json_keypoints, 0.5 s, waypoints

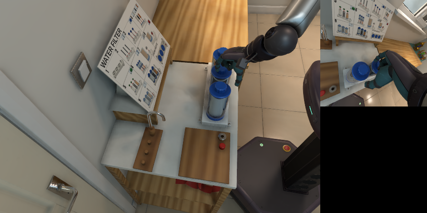R 415 -17 261, 3 4 -100, 76 -65 0, 51, tips 15 2 125, 15 93 126, 6 43 74, -10 40 66, -21 39 60. Base. Camera 484 546 868, 19 -54 -82, -98 -20 -9
{"arm": {"points": [410.9, -21.1, 380.4, 387.9, 6.2, 260.4, 442.1, -39.8, 260.6], "thumb": [14.9, 1.8, 124.9], "index": [14.9, 92.6, 125.5], "middle": [6.5, 43.1, 73.8], "ring": [-9.7, 40.2, 66.0], "little": [-21.2, 39.1, 59.7]}, "base": [0.0, 0.0, 0.000]}

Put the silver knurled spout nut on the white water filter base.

{"arm": {"points": [384.5, 19.9, 372.2, 385.6, 58.4, 256.2, 421.8, 28.2, 256.1], "thumb": [15.0, 10.7, 124.0], "index": [15.0, 83.2, 125.5], "middle": [5.5, 43.7, 74.2], "ring": [-10.7, 40.4, 66.2], "little": [-21.3, 38.3, 59.8]}, "base": [-0.1, -0.1, 0.000]}
